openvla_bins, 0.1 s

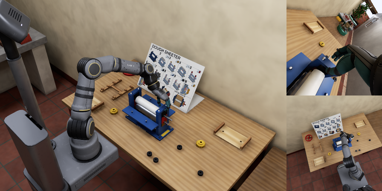R 105 58 1525, 4 77 63, 71 42 -56, 34, tips 13 16 104, 17 63 105, 4 62 105. Base. Camera 2015, -3 -77 -64

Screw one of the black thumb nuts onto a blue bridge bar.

134 131 120 128 128 128 119 128 128 128 128 128 128 128 128 128 128 128 128
